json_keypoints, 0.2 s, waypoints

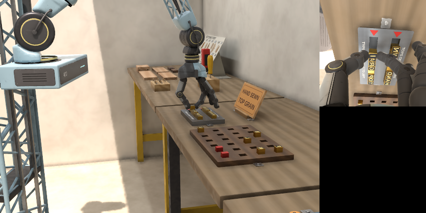R 606 234 38, 0 0 -100, 96 28 0, 15, tips 0 -20 176, 30 95 176, 0 18 178, -30 95 176. Camera 629 -1322 402, -10 97 -23, 99 9 -3
{"arm": {"points": [606.8, 234.4, 158.1, 589.4, 229.2, 38.2, 623.2, 239.0, 38.0], "thumb": [0.0, -20.1, 175.5], "index": [30.3, 95.2, 175.8], "middle": [0.0, 18.4, 177.5], "ring": [-30.3, 95.2, 176.3]}}

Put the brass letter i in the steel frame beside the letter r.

{"arm": {"points": [607.2, 233.1, 154.0, 596.8, 230.0, 34.1, 616.7, 235.8, 34.0], "thumb": [0.0, -13.7, 172.7], "index": [30.3, 94.8, 176.0], "middle": [0.0, 8.1, 174.1], "ring": [-30.3, 95.5, 176.3]}}
